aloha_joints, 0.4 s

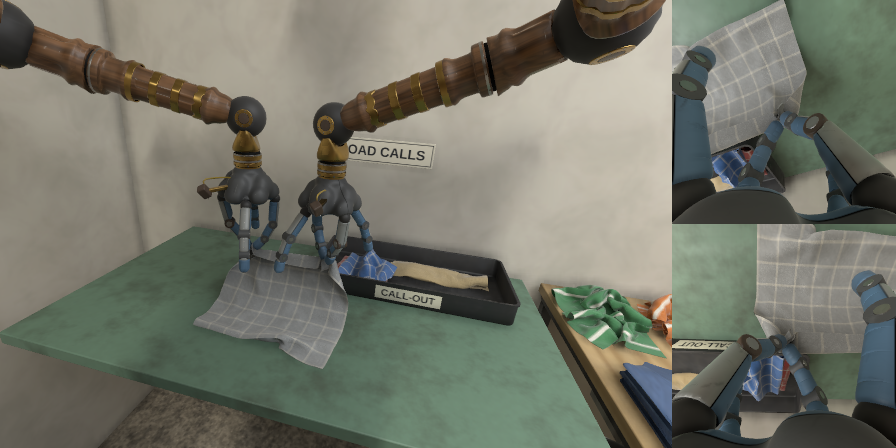R joints 24 85 -114 101 80 -68 33, 607 -21 147, -1 0 -100, 68 74 -1, 0, tips 0 -8 179, 115 0 177, 0 11 180, -115 0 177. L joints 45 78 -110 108 72 -75 0, 607 168 147, 0 0 -100, -38 92 0, 0, tips 0 6 179, 116 0 177, 1 -14 180, -115 0 177. Torso joints 478. Base. Camera -42 -196 485, 90 22 -36, 26 -96 6
[0.782, 1.364, -1.919, 1.892, 1.252, -1.317, 0.007, 0.00, 0.000, 0.006, 0.179, 0.116, 0.000, 0.177, 0.001, -0.014, 0.180, -0.115, 0.000, 0.177, 0.420, 1.479, -1.993, 1.769, 1.388, -1.182, 0.576, 0.00, 0.000, -0.008, 0.179, 0.115, 0.000, 0.177, 0.000, 0.011, 0.180, -0.115, 0.000, 0.177, 0.478, 0.000, 0.000, 0.000]

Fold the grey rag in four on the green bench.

[0.777, 1.363, -1.915, 1.877, 1.250, -1.315, -0.002, 0.00, 0.000, -0.005, 0.173, 0.116, 0.000, 0.177, 0.000, 0.003, 0.169, -0.115, 0.000, 0.177, 0.418, 1.476, -1.991, 1.755, 1.385, -1.181, 0.567, 0.00, 0.000, 0.003, 0.172, 0.116, 0.000, 0.177, 0.000, -0.006, 0.170, -0.115, 0.000, 0.177, 0.478, 0.000, 0.000, 0.000]
